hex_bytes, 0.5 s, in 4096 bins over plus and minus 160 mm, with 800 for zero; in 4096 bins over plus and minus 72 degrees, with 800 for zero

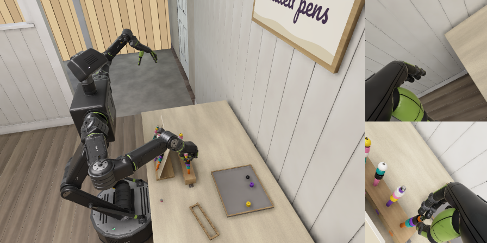R -14 879 823, 0 100 0, 81 0 59, 12, tips 15 32 124, 24 59 126, 6 59 126, -10 40 66, -21 39 59. L -273 687 1552, 0 100 0, -96 0 -29, 96, tips 15 12 123, 21 -106 124, 4 -106 125, -13 -107 122, -28 -104 102. Base. Camera 1035, -3 62 79, 100 5 0

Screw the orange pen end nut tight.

80D7FF81E805808C41FFF80686C7E67F77B37F18017C97F08007FF7EF7FE8067F37FE8047FF800800800000800800800800800800800800800800800800800800800800800800
